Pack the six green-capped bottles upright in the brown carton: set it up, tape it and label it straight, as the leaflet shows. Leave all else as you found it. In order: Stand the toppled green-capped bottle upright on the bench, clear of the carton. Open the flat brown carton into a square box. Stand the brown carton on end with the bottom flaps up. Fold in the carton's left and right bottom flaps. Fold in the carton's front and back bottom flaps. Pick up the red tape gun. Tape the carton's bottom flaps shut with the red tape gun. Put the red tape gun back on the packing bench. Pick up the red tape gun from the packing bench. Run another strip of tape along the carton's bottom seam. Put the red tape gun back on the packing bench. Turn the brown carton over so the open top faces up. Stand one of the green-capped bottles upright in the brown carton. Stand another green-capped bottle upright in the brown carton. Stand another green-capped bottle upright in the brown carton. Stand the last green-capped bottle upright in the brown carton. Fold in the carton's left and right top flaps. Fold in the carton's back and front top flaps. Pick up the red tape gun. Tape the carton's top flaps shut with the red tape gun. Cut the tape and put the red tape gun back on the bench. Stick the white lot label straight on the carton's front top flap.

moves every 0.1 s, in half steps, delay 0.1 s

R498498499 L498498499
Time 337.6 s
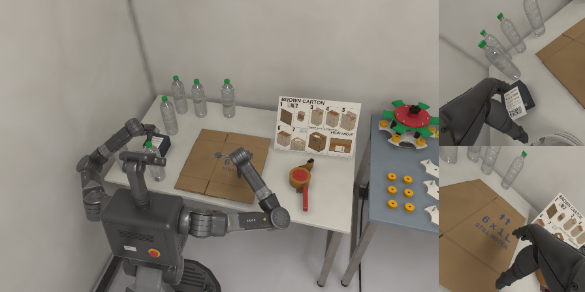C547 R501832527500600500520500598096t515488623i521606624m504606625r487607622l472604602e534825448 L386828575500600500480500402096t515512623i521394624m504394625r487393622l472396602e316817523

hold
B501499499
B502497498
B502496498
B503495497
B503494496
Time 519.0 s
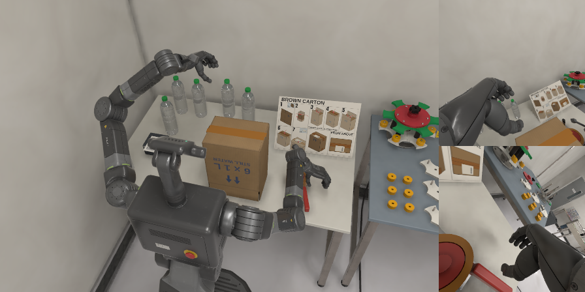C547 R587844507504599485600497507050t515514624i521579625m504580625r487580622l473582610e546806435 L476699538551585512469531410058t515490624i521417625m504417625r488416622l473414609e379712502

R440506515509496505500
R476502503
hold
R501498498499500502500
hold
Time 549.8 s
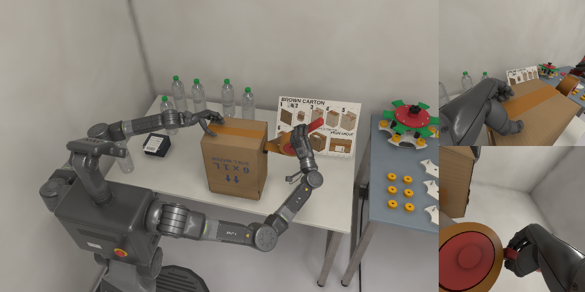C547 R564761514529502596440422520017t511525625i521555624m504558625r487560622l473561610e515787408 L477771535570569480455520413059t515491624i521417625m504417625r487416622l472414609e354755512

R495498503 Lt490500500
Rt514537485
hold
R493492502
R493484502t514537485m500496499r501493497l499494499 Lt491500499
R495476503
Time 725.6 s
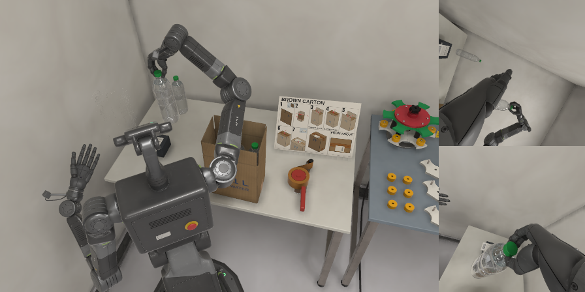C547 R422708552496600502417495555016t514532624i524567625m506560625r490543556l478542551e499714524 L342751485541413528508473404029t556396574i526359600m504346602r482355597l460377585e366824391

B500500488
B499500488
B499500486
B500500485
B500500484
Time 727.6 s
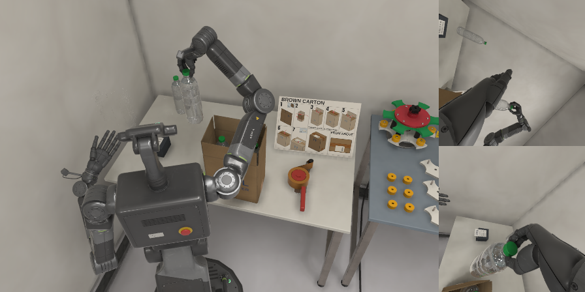C547 R452708551496600503432495573016t514532624i524567625m506559625r490543556l478542551e520714505 L358751504546413518486473405029t556396574i526359600m504346602r482355597l460377585e360824407

Li500500499 B500500488
B500500489
B500500489
Li501496495 B499500491
B499501493
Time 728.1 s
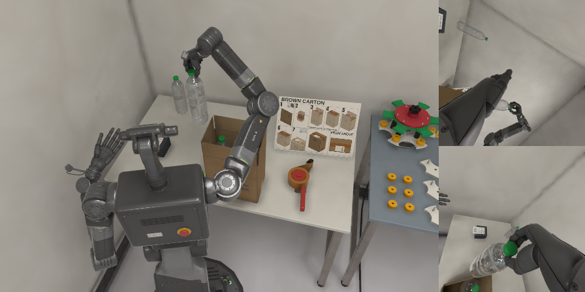C547 R457708550496600503436495576016t515532624i524567625m506559625r490543556l478542551e523714501 L362751507547413516481473406027t556396574i526361603m504346602r482355597l460377585e359824411

B500501494
B500500495
B500500497
B500500498
hold
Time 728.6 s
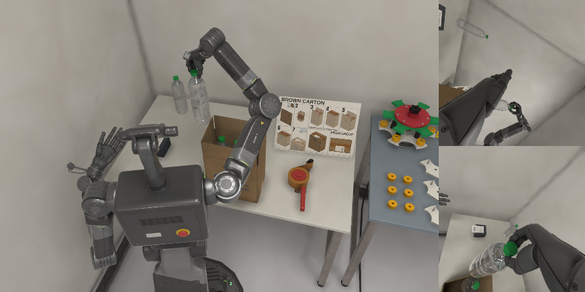C547 R460708549497600503437495578016t515532624i524567625m506559625r490543556l478542551e525714499 L363751509547413515479473406028t556396574i527360601m504346602r482355597l460377585e358824412

hold
hold
hold
R503490490
R510490482500498500500
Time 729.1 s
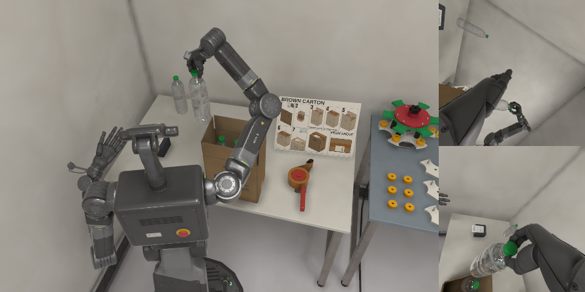C547 R460708549497600503437495578016t515532624i524567625m506559625r490543556l478542551e525714499 L364751509547413515479473406028t556396574i527360601m504346602r482355597l460377585e358824412

R518490473500494500500
R523492467500492500500
R529492459500492500500
R533492452500492500500
R535490449500490500500
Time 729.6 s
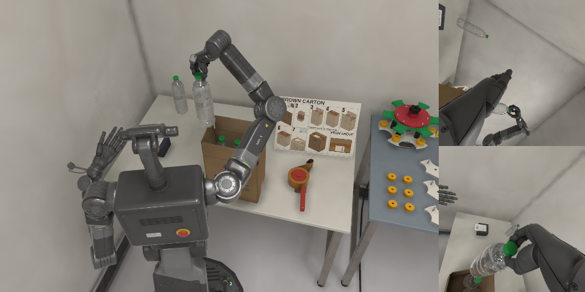C547 R465708543497600503434495575016t515532624i524567625m506559625r490543556l478542551e530716496 L364751509547413515479473406028t556396574i527360601m504346602r482355597l460377585e358824412

R534492450500490500500
R529492456500490500500
R524492465500492500500
R518492473500494500500
R511492481500496500500
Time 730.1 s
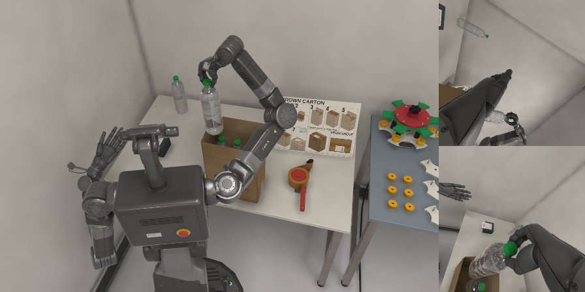C547 R474708532496600504428495569016t515532624i524567625m506559625r490543556l478542551e539719491 L364751509547413515479473406028t556396574i527360601m504346602r482355597l460377585e358824412

R503492490
R500492494
hold
hold
hold
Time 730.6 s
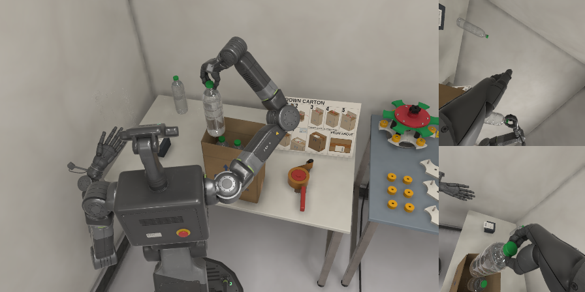C547 R475708529496600504427495568016t515532624i524567625m506559625r490543556l478542551e540720490 L364751509547413515479473406028t556396574i527359601m504346602r482355597l460377585e358824412

hold
R498492499
R497490500 Li500497496
hold
hold
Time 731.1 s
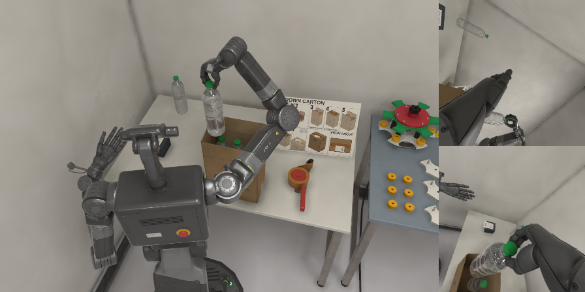C547 R475708529496600504427495568016t515532624i523567625m506559625r490543556l478542551e540720490 L364751509547413515479473406028t556396574i527359601m504346602r482355597l460377585e358824412

hold
R498512499500496500500
R498536499500494500500e519526493
R496562499500490500500e529540488
R493576496500486500500
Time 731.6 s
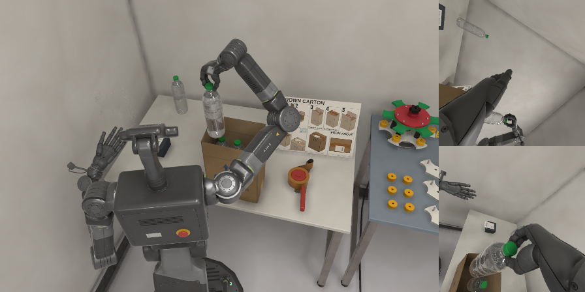C547 R475712530496600504425495566016t515532624i523567625m506559625r490543556l478542551e542722490 L364751509547413515479473406028t556396574i526359601m504346602r482355597l460377585e358824412

R490588494499484502500
R488588493499484502500
R488586490500484500500
R488584490500482500500
R491586492500482503500
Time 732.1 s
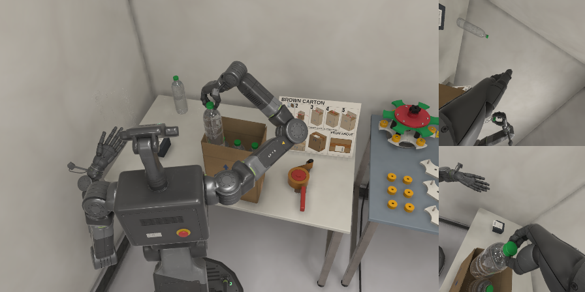C547 R473736529496600503417495555016t515532624i523567625m506559625r490543556l478542551e549737486 L364751509547413515479473406028t556396574i526359601m504346602r482355597l460377585e358824412

R494588495500482503500e522542474
R497588497500482503500e522538471
R497588497502482504500e519536471
R498588499502484504500
R500586497502486504500
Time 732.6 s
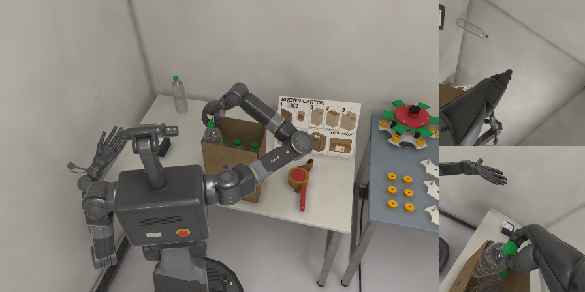C547 R472762528493600503409493540016t515532624i523567625m506559625r490543556l478542551e555748479 L364751509547413515479473406029t556396574i526359600m504346602r482355597l460377585e359824412

R498584499502488504500
R498586499502490504500
R500584497502494504500
R500578497503498505500
R498568499
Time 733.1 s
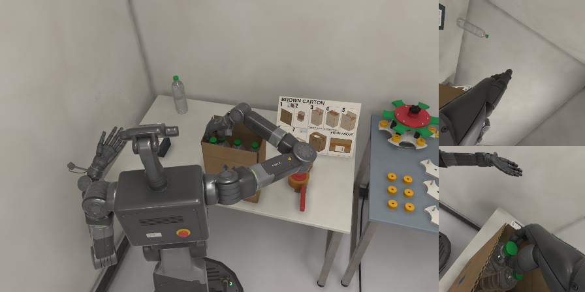C547 R472787528489599503406489531016t515532624i523567625m506559625r490543556l478542551e558758473 L364751509547413515479473406029t556396574i526359600m504346602r482355597l460377585e358824412

R498554499502500504500
R497540500
R497530500
R496520499
R497512497
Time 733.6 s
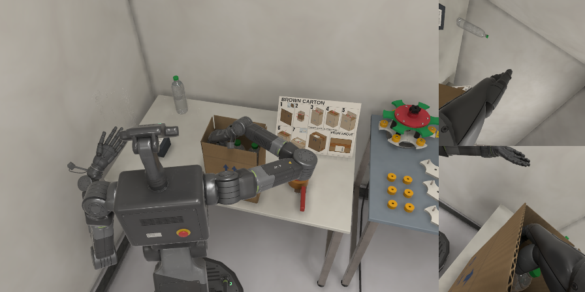C547 R472803528487599505406486531016t514532624i523567625m506559625r490543556l478542551e559763469 L364751509547413515479473406029t556396574i526359600m504346602r482355597l460377585e358824412

R498500499
R498494499
hold
hold
R498498499t501509497i499492498m500498499
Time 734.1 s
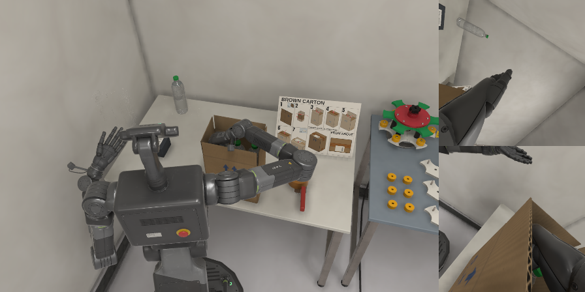C547 R472805527487599505406486531016t514532624i523567625m506559625r490543556l478542551e559764469 L364751509547413515479473406029t556396574i526359600m504346602r482355597l460377585e358824412

Rt500499500i500499500m500499500
R498496499i500501500m500501500
Rt501498500i500502500m500502500
Rt501499500i500502500m500503500
Rt500498500i500502500m500504500
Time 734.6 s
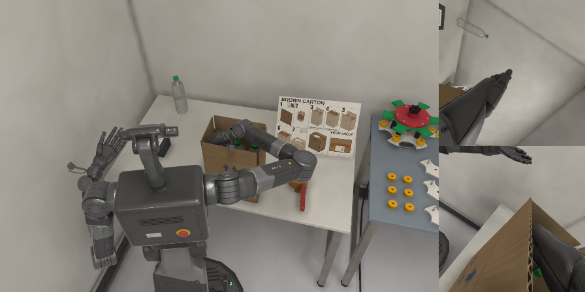C547 R472805527487599505406486531019t514530624i524569626m506560625r490543556l478542551e559764469 L364751508547413515479473406029t556396574i526359600m504346602r482355597l460377585e358824412

Rt500491501i500508500m500514500r500500503l501498502
Rt501489500i500511499m500518499r500499504l501498503
Rt501491500m500520499r500498507l501498506
R492494501500500500500t501495500i500502500m501519500l500499505
Ri500497500m501517500r500500504l500499503
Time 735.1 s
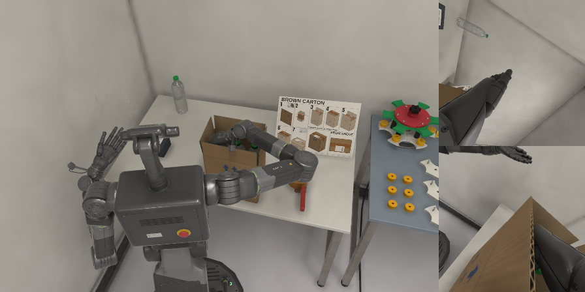C547 R473806527487599504406486531039t515520624i524580625m506569624r490541560l479540554e559763468 L365751508547413515479473406029t556396574i526359600m504346602r482355597l460377585e358824412

Ri500495500m501516500r500500502l500500502
R485480503i500496500m501515500r500500502l500500502e498492509 Li500501500
R486456501m501515500e499482510
R487436502i500497500r500500502
R492430504500500497500 Li501495494
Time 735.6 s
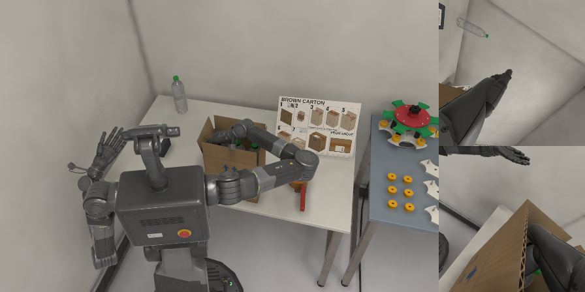C547 R473802527486599505406485531044t515518624i524577625m506577624r490541565l478539559e560762469 L364751508547413515479473406027t556396574i526361603m504346602r482355597l460377585e358824412

R498424506498502496500i500499500m500509501
R505414507497504495500m500506501
R509406508496506492500i500501500m500503501
R511400509496506492500m500499501 Li500497496
R511400509496506492500m500497501
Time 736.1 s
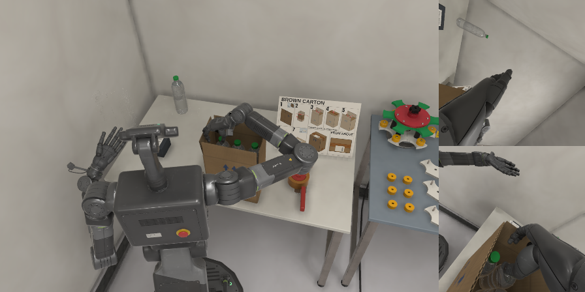C547 R473781528489599504407489534047t515518624i524575625m507585625r490541566l478539559e559756473 L364751508547413515479473406029t556396574i527359600m504346602r482355597l460377585e358824412

R511402509496508492500m500492500
R508424506498506493500m500492499e487466525
R503460503m500493499
hold
hold
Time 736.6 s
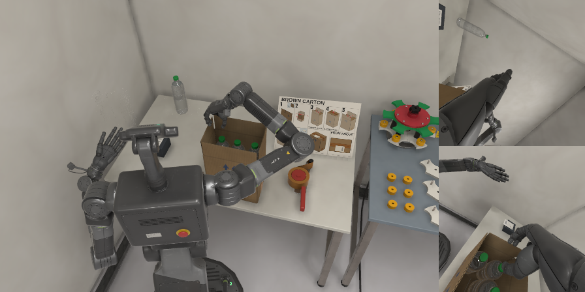C547 R476761530495600503408495539043t515518624i524575625m507577625r490541566l478539559e555748479 L364751508547413515479473406029t556396574i526359600m504346602r482355597l460377585e358824412

hold
hold
R500500503
hold
R500500503
hold
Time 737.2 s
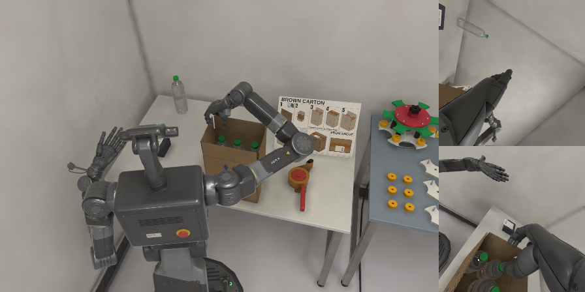C547 R476761530495600502408495539042t515518624i524575625m507575625r490541566l478539559e555748479 L364751508547413515479473406029t556396574i526359600m504346602r482355597l460377585e358824412

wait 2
B501500502
B503499508
B505498518
B508497528
R499500504 B511496537
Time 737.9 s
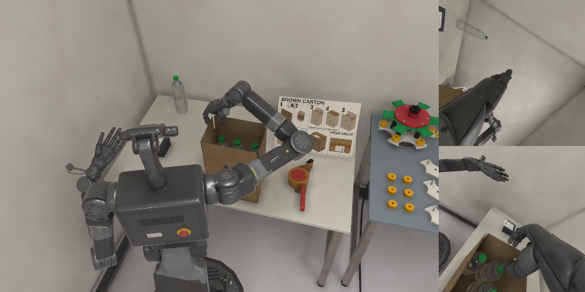C547 R474761532495600503407495536042t515518624i524575625m507575625r490541566l478539559e554748483 L362751507547413516482473405029t556396574i526359600m504346602r482355597l460377585e359824411

B514495545
B517494553
B519493560
B520493566
B522493572
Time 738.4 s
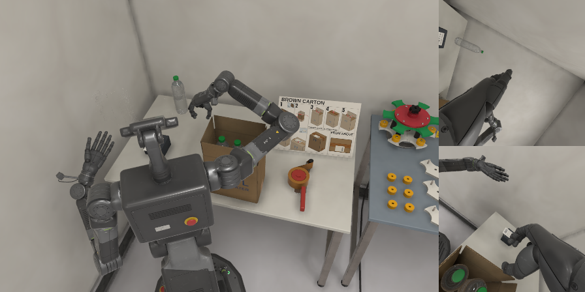C547 R456761546495600502402495519042t515518624i524575625m507575625r490541566l478539559e544748513 L351751502543413524499473404029t556396574i526359600m504346602r482355597l460377585e365824407

B523493575
B524492578
B525492581
B525492581
B525492582
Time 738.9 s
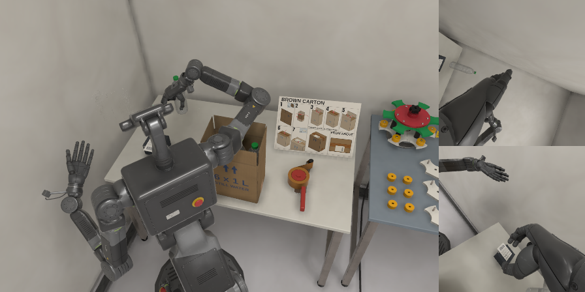C547 R423761561495600500401495491042t515518624i524575625m507575625r490541566l478539559e517748554 L335751489535413535526473407029t556396574i526359600m504346602r482355597l460377585e375824401

B525492580
B524492577
B522492573
B520493567
B519494561
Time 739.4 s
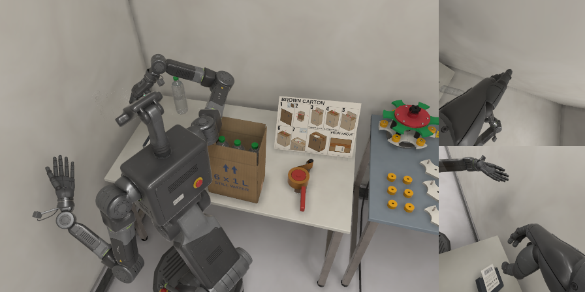C547 R386761567495600498408495462042t515518624i524575625m507575625r490541566l478539559e478748587 L323751471523413544552473419029t556396574i526359600m504346602r482355597l460377585e387824399

B517494555
Li500501500 B515495548
B512496540
B509497531
Li501495494 B506497521
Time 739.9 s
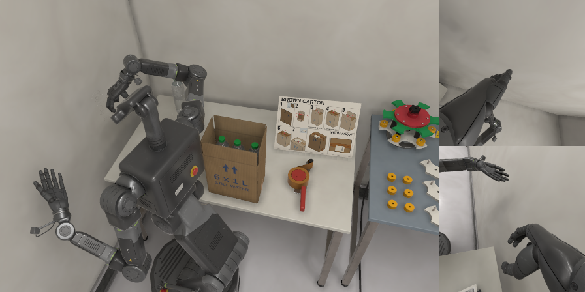C547 R361761564495600497417495444042t515518624i524575625m507575625r490541566l478539559e448748601 L318751458514413548567473431027t556396574i526362603m504346602r482355597l460377585e396824400

B504498512
hold
hold
Li500497496
hold
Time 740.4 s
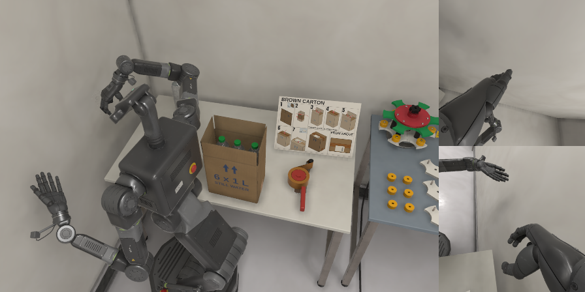C547 R356761562495600497419495441042t515518624i524575625m507575625r490541566l478539559e441748604 L318751455512413548570473434028t556396574i527359601m504346602r482355597l460377585e397824400

hold
hold
R506500542500516500500t500495500i500506500m500506500
R514502583500532500500t500493500i500507500m500507500
R520502603500538500500
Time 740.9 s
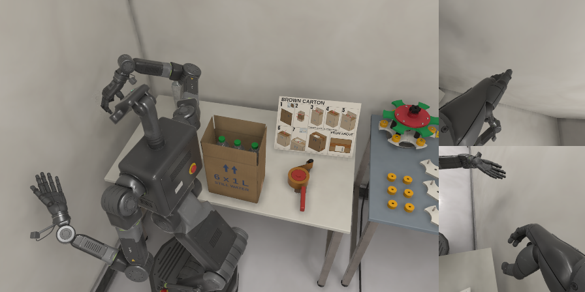C547 R357761568495600498415495447047t515516624i524578625m507578625r490541566l478539559e443748604 L317751454512413548570473434029t556396574i526359600m504346602r482355597l460377585e397824400

R520504600500538500500
R521506599500538500500
R523506597500538500500
R525506597501538498500
R529508595501538498500
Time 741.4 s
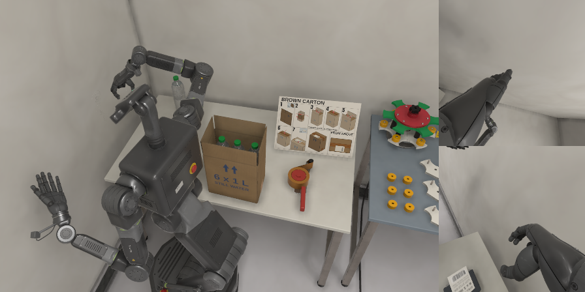C547 R363763595495600499402494480056t515511624i524582625m507582625r490541566l478539559e457748603 L318751455512413548570473434029t556396574i526359600m504346602r482355597l460377585e397824400

R534510594500538500500
R535512595500540500500
R536512591501540498500
R537514586501538498500
R537514583502538501500
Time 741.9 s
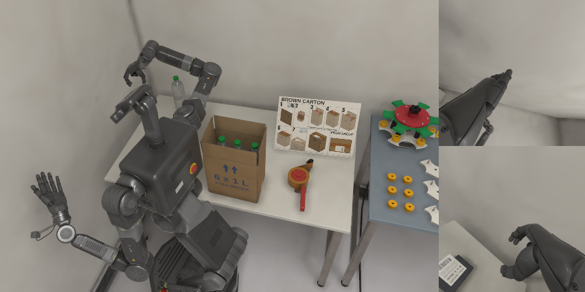C547 R372766620495600500401495515056t515511624i524582625m507582625r490541566l478539559e468747601 L318751455512413548570473434029t556396574i526359600m504346602r482355597l460377585e397824400

R538514582502538501500
R538514579501538498500
R541516579501538498500
R540516573500538500500
R542516572500538500500
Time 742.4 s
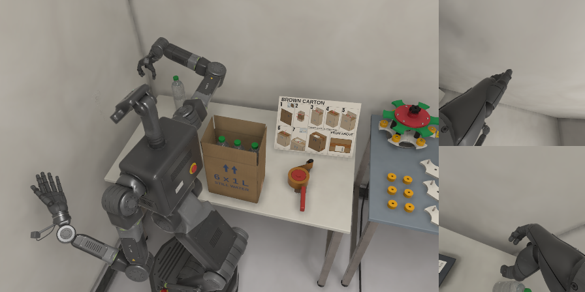C547 R383771642495600502412495548056t515511624i524582625m507582625r490541566l478539559e474746599 L318751455512413548570473434029t556396574i526359600m504346602r482355597l460377585e397824400

R540516568501538498500
R540518568501538498500
R540518565501538498500
R541516560501538498500
R540516558503538500500
